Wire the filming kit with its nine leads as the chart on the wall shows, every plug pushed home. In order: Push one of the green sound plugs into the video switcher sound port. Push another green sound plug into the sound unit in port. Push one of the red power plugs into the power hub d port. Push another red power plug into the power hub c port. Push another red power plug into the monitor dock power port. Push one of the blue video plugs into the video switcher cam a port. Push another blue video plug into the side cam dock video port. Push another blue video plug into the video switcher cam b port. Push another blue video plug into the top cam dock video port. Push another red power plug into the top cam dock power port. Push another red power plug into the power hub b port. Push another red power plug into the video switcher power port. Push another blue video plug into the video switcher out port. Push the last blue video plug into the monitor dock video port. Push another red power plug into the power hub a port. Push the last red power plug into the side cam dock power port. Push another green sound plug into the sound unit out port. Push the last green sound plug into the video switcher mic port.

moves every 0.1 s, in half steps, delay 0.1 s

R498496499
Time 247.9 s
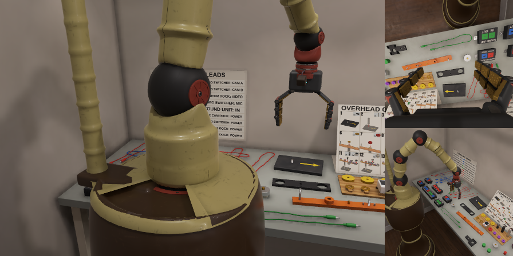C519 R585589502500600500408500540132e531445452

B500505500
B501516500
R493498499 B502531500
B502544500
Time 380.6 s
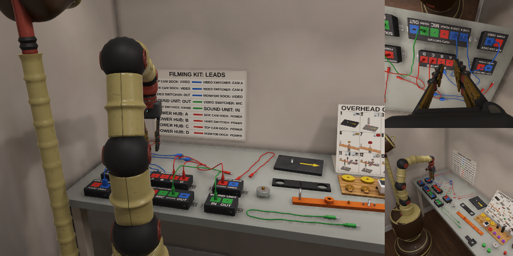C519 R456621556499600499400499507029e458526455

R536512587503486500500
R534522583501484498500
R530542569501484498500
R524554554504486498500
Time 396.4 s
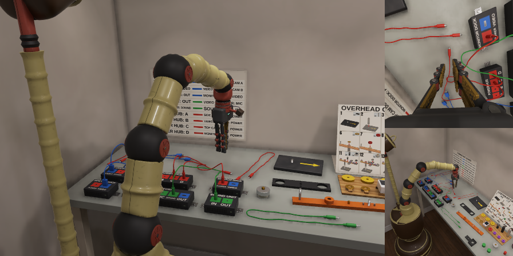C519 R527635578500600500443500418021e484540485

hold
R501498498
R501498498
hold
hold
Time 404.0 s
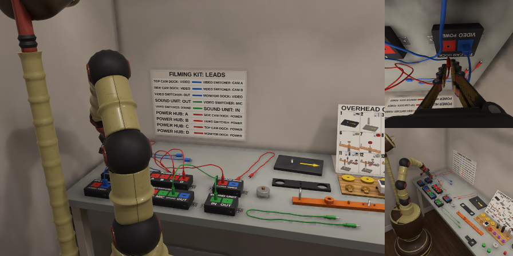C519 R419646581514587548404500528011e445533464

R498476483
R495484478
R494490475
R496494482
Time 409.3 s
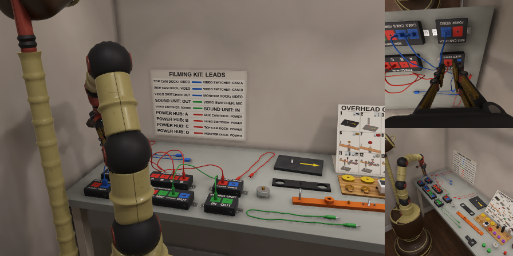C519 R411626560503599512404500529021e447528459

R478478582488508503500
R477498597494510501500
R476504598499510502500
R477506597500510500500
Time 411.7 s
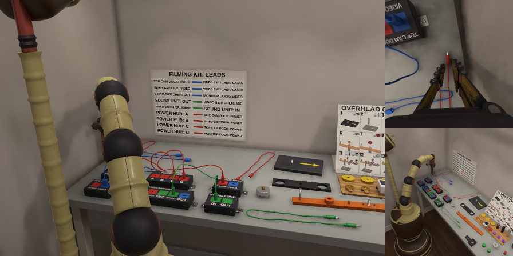C519 R396656610496600501411495546021e432562512

R501522498
R500514497
R500506497
R501502496500500500487
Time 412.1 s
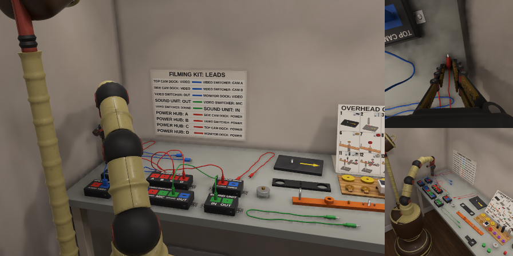C519 R396661610495600502411495546021e432563513

hold
hold
hold
hold
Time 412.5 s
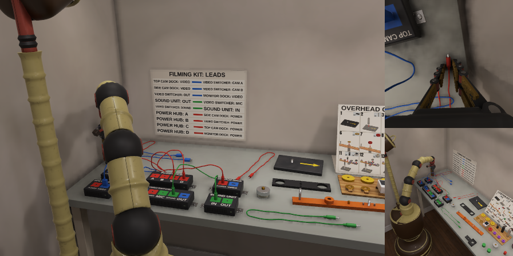C519 R396661610496600502411496546018e432563513

R500502497500500503500
hold
R500500497
R500500497500500500497
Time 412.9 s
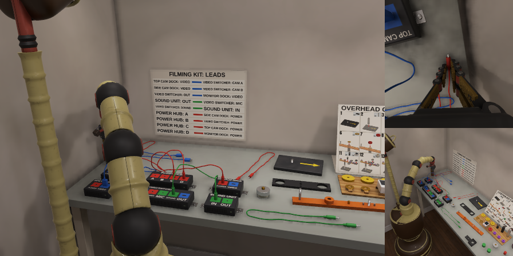C519 R396661610495600502412495546011e432563513

R500500497500500500497
R500500497500500500497
hold
hold
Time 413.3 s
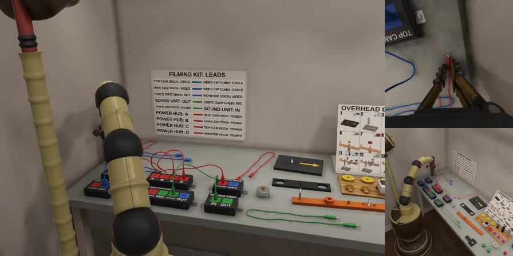C519 R396661610495600502412495546011e432563513

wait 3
R500472497
R500442497
R500410497503498500497
R501400496507498498497
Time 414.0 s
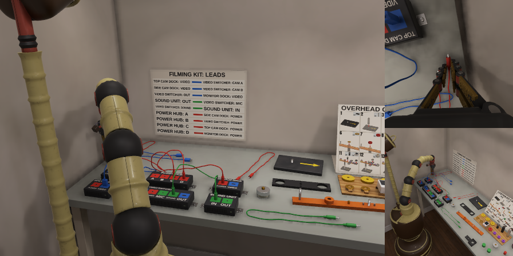C519 R396652610495600502411495546011e433560511

R502396497510496497497
R505400497509496495500
R523410506509496489497
R544424512508496483497
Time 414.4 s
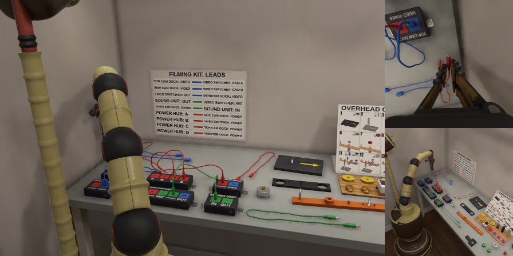C519 R398631611500600509410496543011e433553505

R571450520508496486497
R587476522509496492500
R598492518509496495500
R596494507512496494500
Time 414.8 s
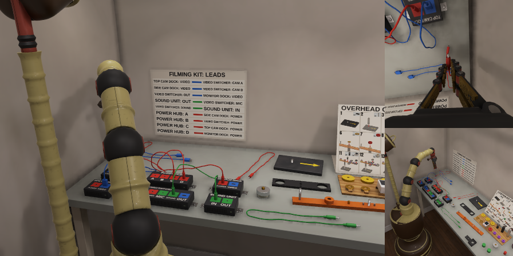C519 R415625615506599515408500540011e439550503

R590494482512496494500
R585494457512496494500
R577494438512496494500
R570494428509496495500
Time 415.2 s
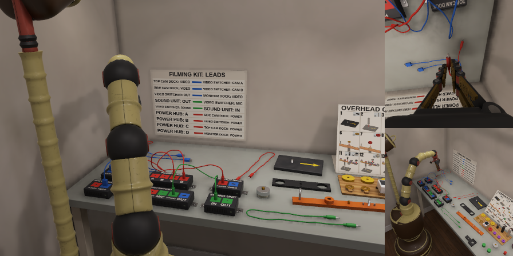C519 R433625609509597524407499537011e447540490

R568496424508496496500
R566496422508496496500
R563496420508496496500
R557494418509496495500
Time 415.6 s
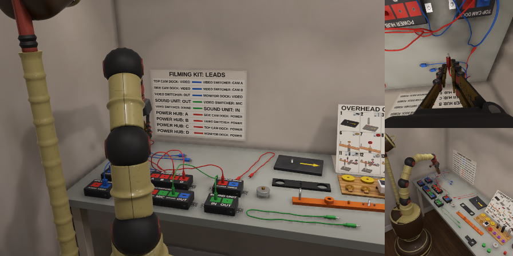C519 R447625593510594532406499534011e453531471

R546496412509498495500
R539496406508498496500
R530496401508496496500
R524496402508496496500
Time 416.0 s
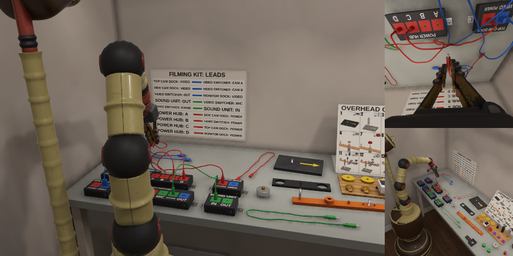C519 R455625577512592538405499532011e456527455

R520496401508496496500
R520500401508498496500
R521508402507498498500
R521522409507498498500
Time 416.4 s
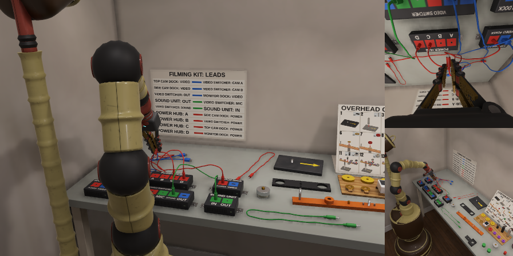C519 R459626554513588546404499529011e459526426

R514550434504498498500
R507576459501498498500
R504590482
R501586493
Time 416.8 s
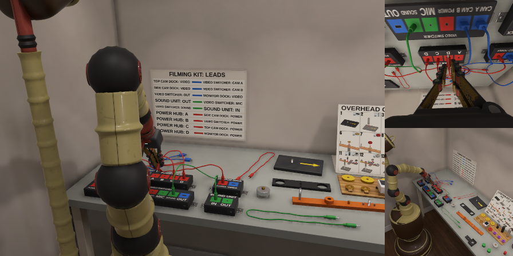C519 R461638544514587548404500528011e459527420

R501566496
R501546493
R499522489
R497506485
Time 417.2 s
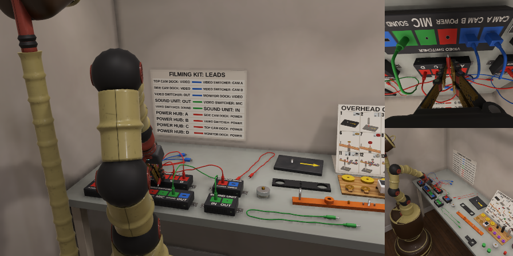C519 R461652544514587548404500528011e459529427

R497490485
R497484485
R496482482
R496482479
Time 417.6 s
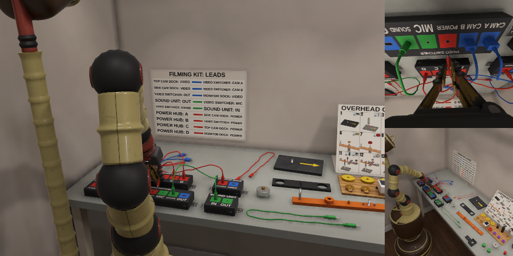C519 R461650541514586549404500528011e459530423

R496484479
R496486479
R495488481
R496488482499500502490
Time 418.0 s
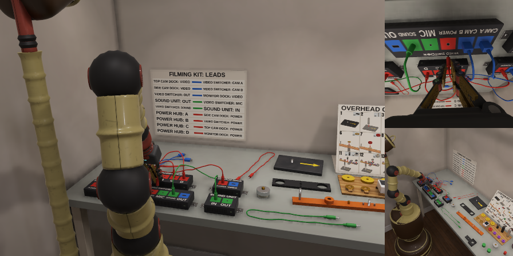C519 R460648538514586549404500528012e460530419

R497484488
R501476496
R502466504
R506462515
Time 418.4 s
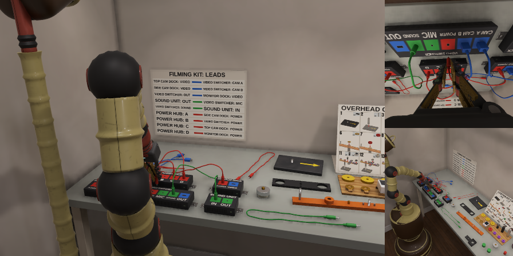C519 R459644537513587548404499528011e460529415

R511474534
R518490552
R520500562501500498500
R519500560
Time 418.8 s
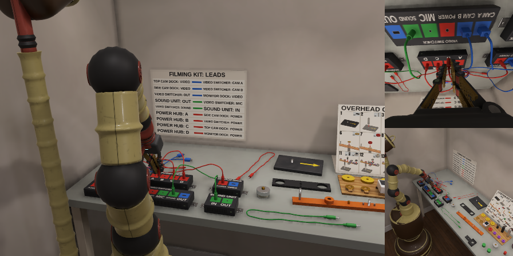C519 R462641545513587547404499528011e459528421

R518498558
R518498555
R517502546
R514506534
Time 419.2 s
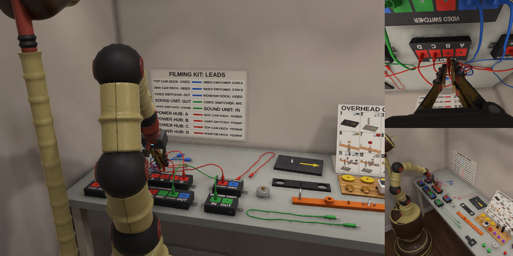C519 R465642558513587548404500528011e458527434

R508504516
R502498504
hold
hold
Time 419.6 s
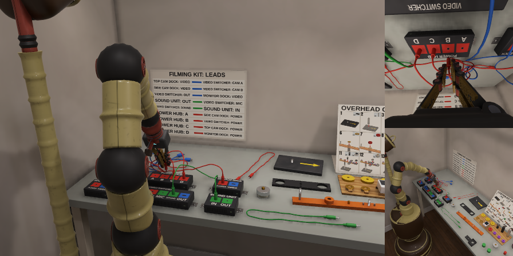C519 R466643561514587548404500528011e458528439

hold
hold
R501498498
hold
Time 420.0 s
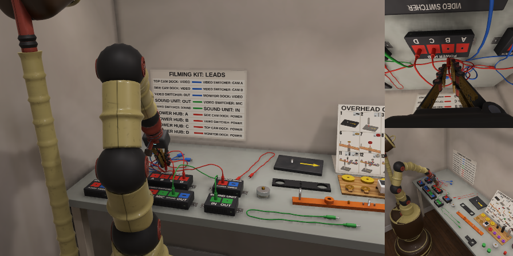C519 R466643561514587548404500528011e458528439

hold
hold
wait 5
R496502479499502502500
R490506464496502502500
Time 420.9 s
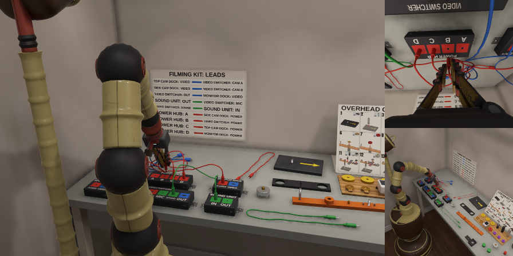C519 R466643561514587548404500528011e458528439

R492506468
R496504486
R500506497
R502506501
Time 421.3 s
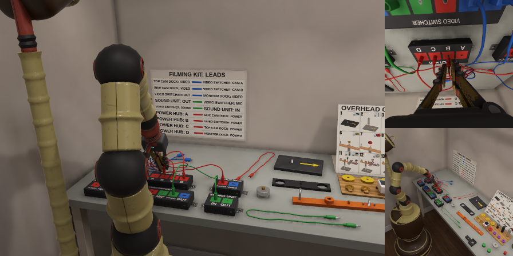C519 R465645556513588546404500528011e458528437

R501508498
R501510496
R501516496
R501520496
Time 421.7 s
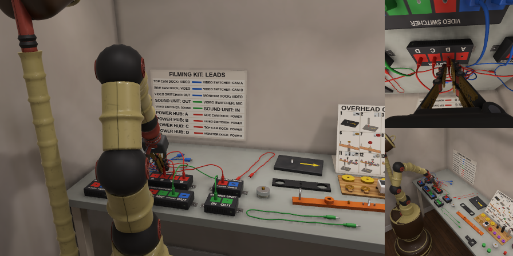C519 R465647557514587547404500529011e458528438

R499522494
R499526494
R499522492
R497518490
